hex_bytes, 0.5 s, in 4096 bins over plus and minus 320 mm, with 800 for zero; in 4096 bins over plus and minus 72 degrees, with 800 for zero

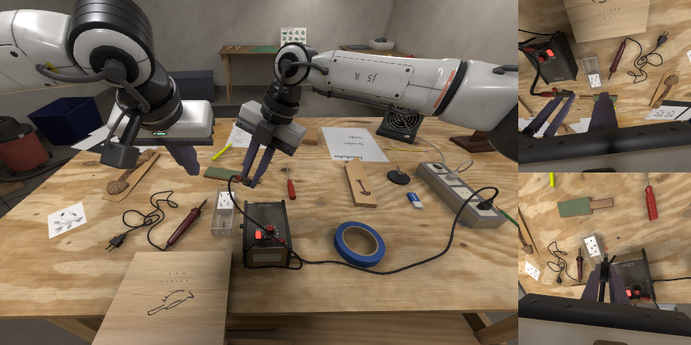R -23 322 374, -33 94 0, 85 29 -43, 18. L -134 260 336, -1 90 44, -100 -1 -2, 0. Base. Head 0 39. Camera 471, 0 63 78, 100 0 0

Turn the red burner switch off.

B3C94579C7BAAA5682FFFA2055D8D9800800800FFF800800800800800
